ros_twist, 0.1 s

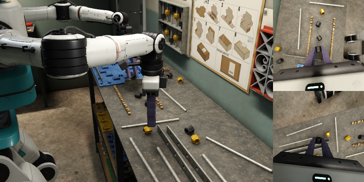R 443 -397 88, 0 0 -100, 54 84 0, 25. L 563 -12 86, 2 -37 -93, -100 -7 1, 26. Base. Camera 73 -1041 552, 40 81 -43, 89 -45 -2

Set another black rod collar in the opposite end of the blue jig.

right_twist: {linear: {x: 0.000, y: 0.000, z: 0.000}, angular: {x: 0.00, y: 0.00, z: 0.00}}
right_gripper: {position: 0.000}
left_twist: {linear: {x: 0.000, y: 0.000, z: 0.000}, angular: {x: 0.00, y: 0.00, z: 0.00}}
left_gripper: {position: 0.016}
cmd_vel: {linear: {x: 0.000, y: 0.000}, angular: {z: 0.05}}
